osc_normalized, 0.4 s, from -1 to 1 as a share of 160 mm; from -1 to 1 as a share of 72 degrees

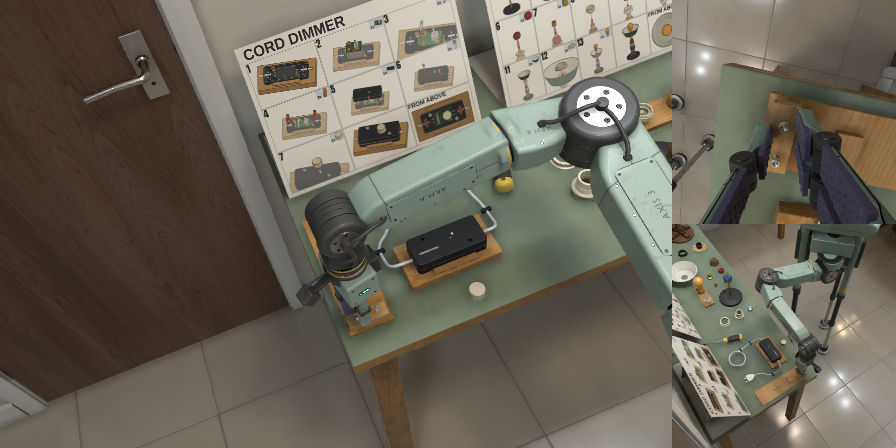R 727 -43 46, 0 0 -100, 83 -56 0, 20. Base. Camera 437 365 966, 35 -48 -80, -91 -40 -15

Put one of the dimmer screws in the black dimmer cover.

[0.000, 0.000, 0.000, 0.000, 0.000, 0.000, 1.00, 0.000, 0.000, 0.000]
